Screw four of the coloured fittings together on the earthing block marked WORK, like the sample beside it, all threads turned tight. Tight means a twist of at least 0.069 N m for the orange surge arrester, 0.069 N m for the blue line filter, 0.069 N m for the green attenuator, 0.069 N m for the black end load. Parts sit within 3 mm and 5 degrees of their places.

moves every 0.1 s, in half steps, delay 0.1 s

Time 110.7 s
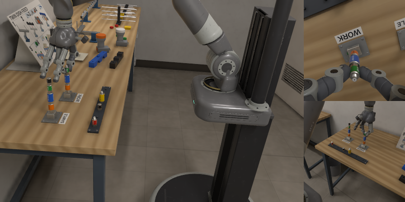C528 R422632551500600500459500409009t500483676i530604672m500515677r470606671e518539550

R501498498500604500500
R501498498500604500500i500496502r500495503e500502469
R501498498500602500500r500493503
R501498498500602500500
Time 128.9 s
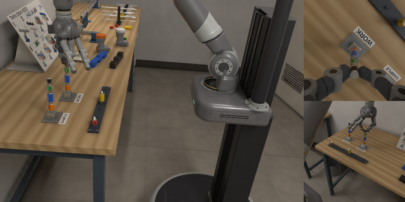C528 R422624551500600500558500418010t500482675i530617664m500516678r470618663e519538559

R500498500500604500500i500492505r500492505
R499500502500604500500i500492505r500492505
R500500500500602500500i500493504r500492505
R500500500500602500500i500493504r500492505
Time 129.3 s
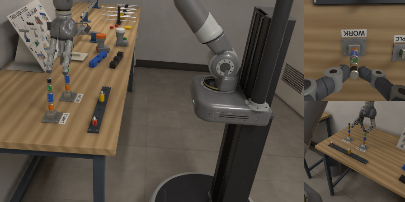C528 R422624551500600500482500402010t500482675i530607670m500516678r470608669e519538555

R501500503500604500500i500494503r500492505
R502500501500604500500
R500500500500604500500i500496502r500497501
R500500500500604500500i500496502
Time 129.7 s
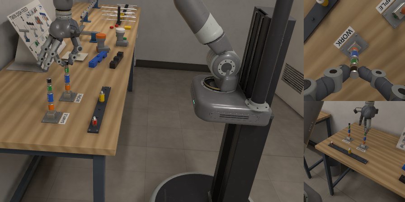C528 R422624551500600500417500444010t500482675i530600674m500515677r470599675e519538550

R500500500500602500500
R500500500500602500500i500497501m500483493r500497501e499504471
R500500500500602500500
R500500500500604500500
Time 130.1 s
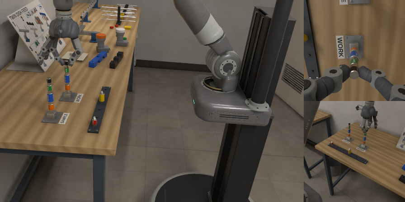C528 R422624551500600500402500520010t500482675i530596676m500515677r470597675e519538545

R502500501500604500500
R500500500500602500500
R500500500500602500500
R500500500500604500500
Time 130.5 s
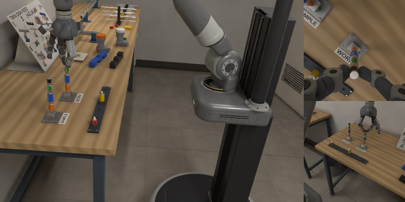C528 R422624551500600500446500584010t500482675i530595676m500515677r470595676e519539540

R502500501500604500500
R500500500500604500500
R500500500500604500500
R500500500500606500500
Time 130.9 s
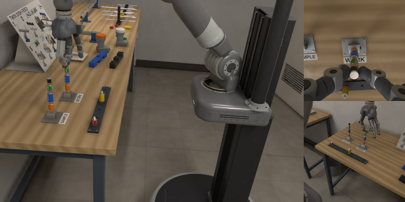C528 R422624551500600500512500599010t500482675i530595676m500515677r470595676e518541534

R500500500500608500500
R500500500500608500500
R500500500500608500500
R500500500500608500500
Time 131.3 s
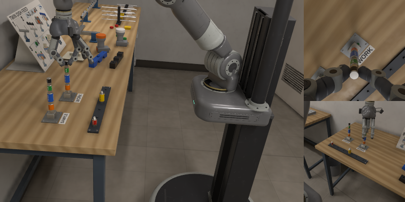C528 R422625551500600500587500550010t500482675i530595676m500515677r470595676e517544528

R500500500500608500500e489526460
R500500500500606500500
R500500500500596500500
R499500502500578500500t500507497i500499500m500487495
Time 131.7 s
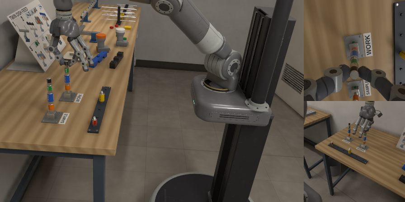C528 R422624551500600500595500470010t500482675i530595676m500515677r470595676e516549520

R499500502501540498500t500503499i500499500m500496498e491520480
R500500500501500498500t500499500i500501500m500501500
R500502500500462500500t500498500i500501500m500502500
R501500503499432502500t500496500m500503500
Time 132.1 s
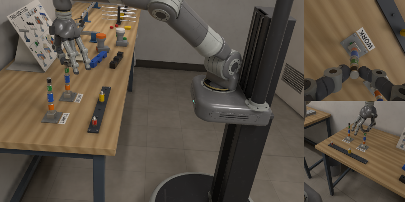C528 R422625551500600500580500440012t500481675i530595676m500517678r470595676e514552516

R502500501500410500500t500496500m500503500
R500500500500396500500
R498500499500392500500i500511494m500503500r500511494
R500498500500392500500t500498500i500517491r500519489
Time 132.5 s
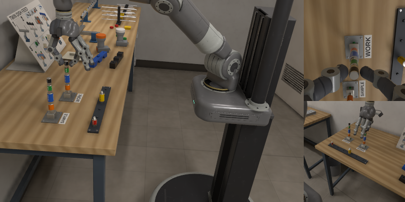C528 R422625551500600500600500501019t500477675i530596676m500520678r470595676e516547522

R500498500500392500500i500522486m500502500r500520488
R500498500499392502500i500516489r500518488
R500500500499392502500i500512491r500511492
R502500501500392500500i500508494r500508493
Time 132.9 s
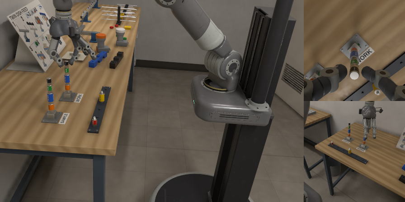C528 R422625551500600500567500575023t500476675i530616664m500522678r470616664e518543530

R500500500500392500500t500499501i500505496r500505496
R500498500500394500500
R500498500500396500500i500501499
R500500500500396500500
